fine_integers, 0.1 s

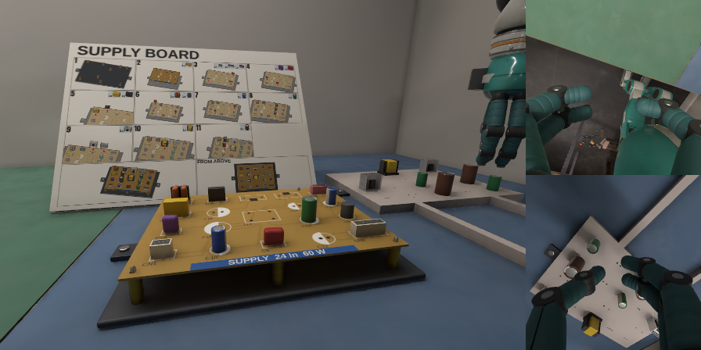R 491 -457 79, 0 0 -100, -73 68 1, 18, tips 0 -18 145, 12 17 147, -12 17 146. L 272 326 202, 0 1 -100, 28 -96 -1, 43, tips 0 31 130, 12 -29 130, -12 -29 131. Base. Head -11 15. Camera 186 -18 149, 95 -19 -26, -19 -98 0
49132,-45688,7907,12494,-28820,-87,1763,0,-1794,14506,1151,1668,14661,-1152,1689,14638,27192,32592,20224,-31054,-4356,-7,4323,0,3100,12975,1151,-2930,13049,-1151,-2936,13052,0,0,0,-1963,2639

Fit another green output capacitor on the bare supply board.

49851,-48788,7107,12144,-29048,-10,1813,0,-1762,14552,1151,1695,14656,-1151,1700,14634,27194,32617,20232,-31052,-4358,-6,4305,0,3092,12978,1152,-2885,13043,-1152,-2915,13079,-1,1,-1,-1987,2646
